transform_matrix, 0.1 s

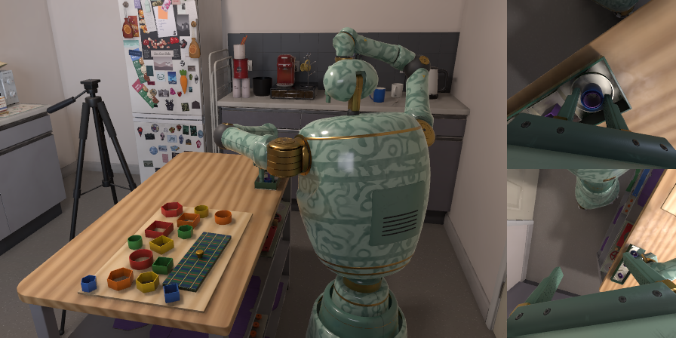R 387 -140 394, 0 0 -100, 0 100 0, 110. L 570 92 25, 0 0 -100, -17 98 0, 42. Base. Camera -890 732 695, 87 -34 -36, -37 -93 -2
right matrix: -1.000 0.000 -0.004 0.387 0.000 1.000 0.003 -0.140 0.004 0.003 -1.000 0.394; gripper: 0.110
left matrix: -0.985 -0.174 0.002 0.570 -0.174 0.985 0.001 0.092 -0.002 0.001 -1.000 0.025; gripper: 0.042
base: 0.000 0.000 0.000

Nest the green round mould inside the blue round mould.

right matrix: -1.000 0.000 -0.004 0.387 0.000 1.000 0.002 -0.140 0.004 0.002 -1.000 0.394
left matrix: -0.985 -0.174 0.004 0.569 -0.174 0.985 0.000 0.093 -0.003 -0.001 -1.000 0.045
